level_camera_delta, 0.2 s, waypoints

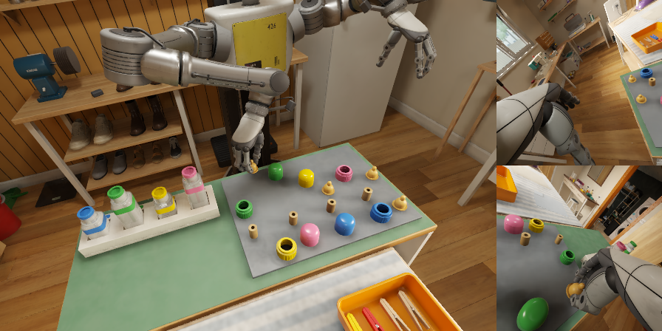R -35 495 559, 0 100 0, -60 0 -80, 18, tips 16 34 134, 26 69 135, 7 68 135, -11 43 66. L 414 318 738, 0 100 0, -67 0 74, 104, tips 9 10 133, 25 -112 135, 7 -113 135, -11 -113 131. Base. Camera 1413, -6 66 74, 100 9 0

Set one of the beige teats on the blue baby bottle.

R481454492500500500485t500512497i499492498m500494498r500501497 L500500500500500500500 B500500500
